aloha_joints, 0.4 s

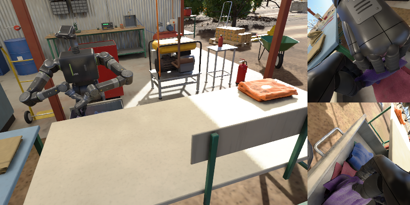R joints 54 37 -67 130 53 -72 -11, 340 -28 780, 22 -7 -97, 3 100 -6, 4, tips 14 32 125, 21 52 126, 4 52 127, -13 49 122, -28 48 110. L joints 75 30 -84 101 86 -49 -28, 430 -31 780, 5 -10 -99, 3 100 -10, 2, tips 15 -33 125, 22 -51 126, 2 -50 127, -12 -47 122, -28 -49 109. Torso joints 211. Base. Camera 1767 213 1516, -85 22 -48, 28 96 -6
[1.311, 0.527, -1.461, 1.770, 1.507, -0.851, -0.491, 0.02, 0.015, -0.033, 0.125, 0.022, -0.051, 0.126, 0.002, -0.050, 0.127, -0.012, -0.047, 0.122, -0.028, -0.049, 0.109, 0.938, 0.647, -1.167, 2.277, 0.928, -1.252, -0.194, 0.04, 0.014, 0.032, 0.125, 0.021, 0.052, 0.126, 0.004, 0.052, 0.127, -0.013, 0.049, 0.122, -0.028, 0.048, 0.110, 0.211, 0.000, 0.000, 0.000]

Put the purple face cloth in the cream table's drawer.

[1.232, 0.608, -1.447, 1.757, 1.560, -0.805, -0.639, 0.00, 0.021, -0.078, 0.099, 0.017, -0.024, 0.111, 0.005, -0.035, 0.118, -0.012, -0.047, 0.122, -0.028, -0.050, 0.109, 0.915, 0.534, -1.236, 2.187, 0.823, -1.267, -0.173, 0.00, 0.021, 0.080, 0.099, 0.019, 0.027, 0.113, 0.006, 0.034, 0.117, -0.012, 0.048, 0.122, -0.028, 0.048, 0.110, 0.211, 0.000, 0.000, 0.000]
